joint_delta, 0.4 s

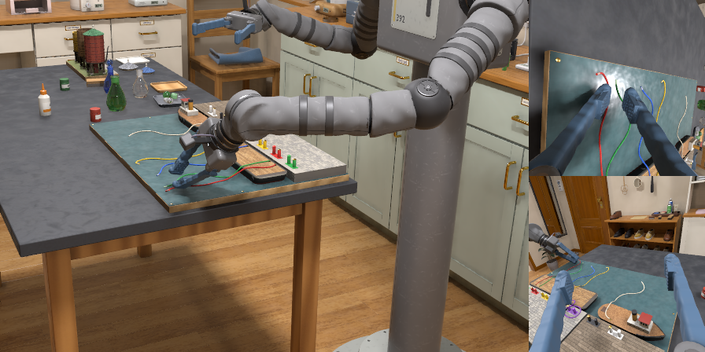R joints -31 39 42 122 129 -53 134, 443 -415 1049, 84 54 -7, 54 -84 6, 124. L joints 57 24 -58 61 -109 59 6, 732 67 847, 36 -64 -68, -6 -74 67, 17. Camera 1234 1482 1430, -41 -83 -36, -90 44 2

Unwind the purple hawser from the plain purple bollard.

L505514494543482505542500
